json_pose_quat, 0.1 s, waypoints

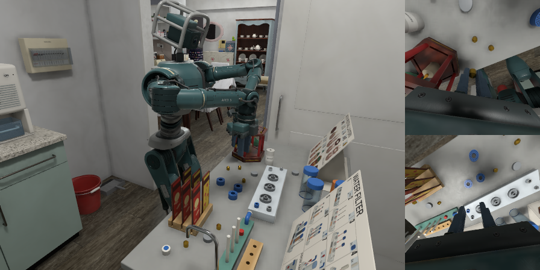R 430 -260 1042, 0 0 -100, 32 95 0, 33. L 334 8 945, -13 15 -98, -74 -68 0, 16. Base. Camera 592 -1092 1436, -35 86 -37, 93 38 1
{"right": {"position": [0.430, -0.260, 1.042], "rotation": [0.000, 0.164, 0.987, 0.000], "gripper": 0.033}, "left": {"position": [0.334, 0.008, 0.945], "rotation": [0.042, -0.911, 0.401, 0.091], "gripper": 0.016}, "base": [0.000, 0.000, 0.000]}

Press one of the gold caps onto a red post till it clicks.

{"right": {"position": [0.430, -0.260, 1.041], "rotation": [0.002, 0.164, 0.987, 0.000], "gripper": 0.032}, "left": {"position": [0.332, 0.040, 1.005], "rotation": [0.042, -0.912, 0.397, 0.096], "gripper": 0.000}}
